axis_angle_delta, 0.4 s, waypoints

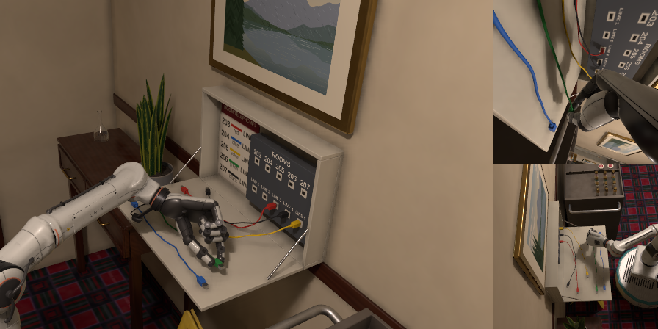R 541 139 50, 29 -80 -53, 94 33 1, 0, tips 21 50 176, 23 79 178, 9 62 97, -14 57 86, -30 57 78. Base. Camera 298 -845 821, 27 86 -44, 96 -26 7

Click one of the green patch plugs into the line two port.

position: 0.1 0.2 1.2; rotation: -0.15 0.01 0.99 0.8; thumb: 0.4 3.1 -1.2; index: 0.6 -3.1 -1.4; middle: 0.0 0.1 -0.6; ring: -0.1 0.2 -0.6; little: -0.1 0.2 -0.5
